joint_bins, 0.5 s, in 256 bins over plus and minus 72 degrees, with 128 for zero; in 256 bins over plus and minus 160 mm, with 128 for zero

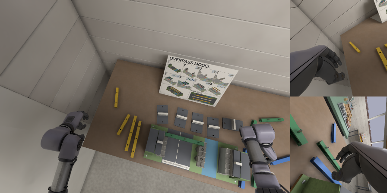R joints -7 37 66 8 -97 92, 171 -641 94, -46 20 -86, -39 -92 0, 38, tips 15 20 124, 23 73 125, 5 74 125, -11 40 66, -27 38 60. L joints -25 20 128 10 -64 13, 350 329 206, 0 0 -100, -100 0 0, 24, tips 15 -27 124, 22 -66 125, 5 -66 125, -11 -40 66, -27 -38 59. Torso joints 698. Base. Head 0 69. Camera 216 0 935, 36 0 -93, 0 -100 0

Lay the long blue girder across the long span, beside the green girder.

136 122 111 121 138 126 102 128 128 128 128 128 128 128 128 128 128 128 128 128 128 128 128 128 128 128 128 128 64 128 128 128 128 128 128 128 128 128 128 128 128 128 128 128 128 128 128 128 128 128
